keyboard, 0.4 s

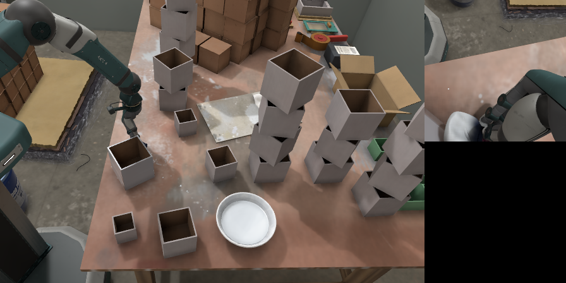R -212 889 787, 34 80 -50, -45 60 66, 0, tips 12 37 124, 23 45 124, 5 49 126. Base. Camera 1709, 6 74 67, 100 -8 0

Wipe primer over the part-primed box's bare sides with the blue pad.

> a20 f20 s15
